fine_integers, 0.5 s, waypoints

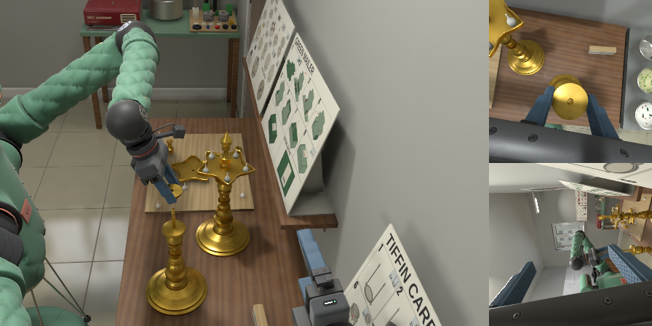R 624 -751 533, 15 99 7, 17 4 -98, 110. L 512 -317 355, 40 -14 -91, -34 -94 -1, 48. Camera 337 -1176 1087, 31 74 -59, 94 -34 5
62432,-75132,53333,-15090,-69,-2502,11000,51239,-31686,35484,29531,-5261,6605,4803

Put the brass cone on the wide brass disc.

62447,-74973,53387,-15103,-66,-2496,11000,51026,-32534,34342,29470,-5257,6632,3801
